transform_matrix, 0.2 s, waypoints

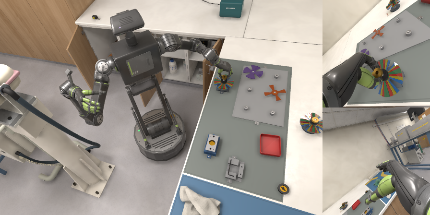R 416 -272 503, 40 89 -22, 89 -32 33, 96, tips 15 -12 123, 21 106 124, 4 106 125, -13 107 122, -28 104 102. L 274 514 98, -1 1 -100, -49 -87 0, 25, tips 14 -25 124, 24 -65 126, 6 -65 125, -10 -43 56, -22 -42 51. Base. Camera 1195 -153 1280, -60 12 -79, 38 91 -15
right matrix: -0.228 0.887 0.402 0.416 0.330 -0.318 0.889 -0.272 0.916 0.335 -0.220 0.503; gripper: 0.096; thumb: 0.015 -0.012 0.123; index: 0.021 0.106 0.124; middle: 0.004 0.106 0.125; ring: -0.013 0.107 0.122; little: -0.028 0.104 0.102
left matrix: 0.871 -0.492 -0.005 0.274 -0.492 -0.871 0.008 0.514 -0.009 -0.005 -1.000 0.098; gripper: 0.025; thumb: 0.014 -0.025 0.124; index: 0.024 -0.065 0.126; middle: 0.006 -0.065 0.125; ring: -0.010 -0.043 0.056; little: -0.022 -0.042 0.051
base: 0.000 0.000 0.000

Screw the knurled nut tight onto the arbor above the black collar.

right matrix: -0.227 0.887 0.402 0.416 0.329 -0.318 0.889 -0.272 0.917 0.334 -0.220 0.503
left matrix: 0.871 -0.491 -0.005 0.274 -0.491 -0.871 0.008 0.514 -0.008 -0.004 -1.000 0.094; gripper: 0.010; thumb: 0.017 -0.045 0.119; index: 0.023 -0.055 0.122; middle: 0.006 -0.057 0.122; little: -0.021 -0.041 0.051
